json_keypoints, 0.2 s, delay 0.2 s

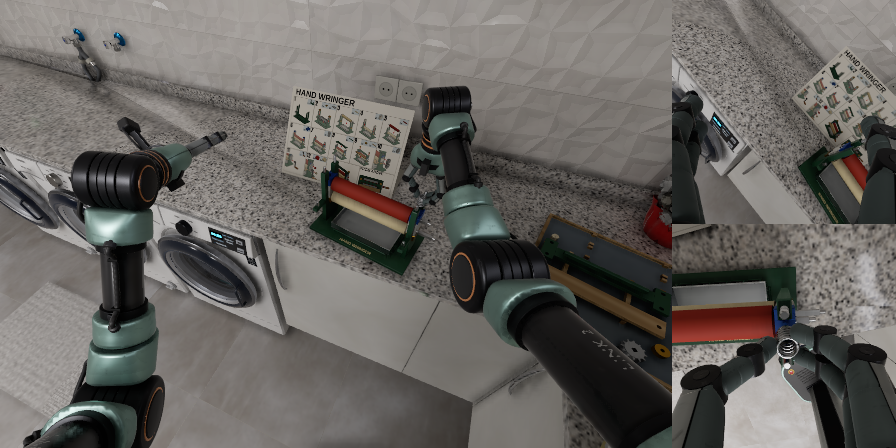R 682 -207 236, 7 -4 -100, -55 -84 0, 11, tips 0 -14 145, 12 13 146, -12 15 146. L 633 288 384, 87 7 -49, 29 -87 40, 126, tips 0 75 145, 12 -74 147, -12 -74 147. Base. Head 0 49. Camera 134 0 757, 66 0 -75, 0 -100 0
{"right": {"points": [673.1, -202.2, 355.6, 690.0, -194.6, 236.0, 673.2, -220.4, 236.0], "thumb": [0.0, -13.6, 145.4], "index": [11.5, 13.1, 146.5], "middle": [-11.5, 15.3, 146.5]}, "left": {"points": [528.8, 279.1, 442.8, 654.7, 224.2, 413.3, 611.7, 351.2, 355.2], "thumb": [0.0, 75.1, 145.4], "index": [11.5, -74.1, 146.5], "middle": [-11.5, -74.1, 146.5]}, "base": [0.0, 0.0, 0.000], "head": [0.001, 0.850]}

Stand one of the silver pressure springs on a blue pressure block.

{"right": {"points": [673.1, -202.1, 344.8, 687.2, -199.1, 225.3, 676.3, -215.9, 225.2], "thumb": [0.0, -7.2, 143.1], "index": [11.5, 8.9, 145.2], "middle": [-11.5, 8.6, 144.0]}, "head": [-0.002, 0.850]}
